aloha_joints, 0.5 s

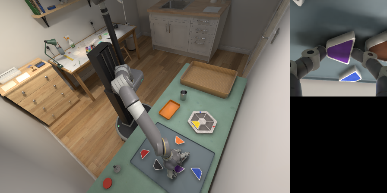R joints 53 58 21 70 -19 43 -134, 671 -463 32, 35 -4 -93, 11 99 0, 42, tips 0 -34 176, 30 112 167, 0 32 178, -30 114 166. Torso joints 721. Base. Camera 693 -658 987, -38 53 -76, 89 42 -15
[0.927, 1.008, 0.359, 1.227, -0.328, 0.750, -2.331, 0.28, 0.000, -0.034, 0.176, 0.030, 0.112, 0.167, 0.000, 0.032, 0.178, -0.030, 0.114, 0.166, 0.721, 0.000, 0.000, 0.000]

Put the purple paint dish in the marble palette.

[0.887, 0.897, 0.348, 1.303, -0.323, 0.766, -2.250, 0.18, 0.000, -0.030, 0.175, 0.030, 0.106, 0.170, 0.000, 0.025, 0.176, -0.030, 0.113, 0.167, 0.721, 0.000, 0.000, 0.000]
